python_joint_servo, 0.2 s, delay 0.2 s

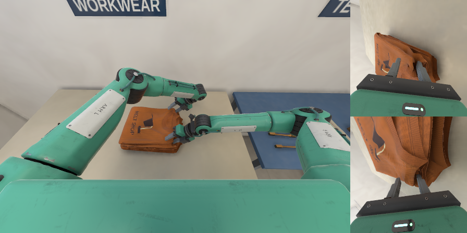R joints 67 38 -99 120 -113 35 -98, 411 21 93, -1 70 -71, 0 -71 -70, 45. L joints 86 -11 -123 55 87 -103 66, 624 14 96, 0 71 -71, 0 -71 -71, 45. Torso joints 693. Base. Head 0 53. Camera 129 -3 675, 60 0 -80, 0 -100 0
right.servo_j([1.162, 0.669, -1.733, 2.100, -1.970, 0.619, -1.704])
right.gripper.move(0.045)
left.servo_j([1.500, -0.197, -2.138, 0.961, 1.522, -1.797, 1.160])
left.gripper.move(0.045)
torso.move(0.693)
base.move(0.000, 0.000, 0.000)
head.move(0.000, 0.919)

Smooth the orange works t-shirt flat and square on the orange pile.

right.servo_j([1.161, 0.663, -1.729, 2.102, -1.972, 0.621, -1.695])
left.servo_j([1.506, -0.186, -2.137, 0.978, 1.521, -1.799, 1.165])
head.move(0.000, 0.918)
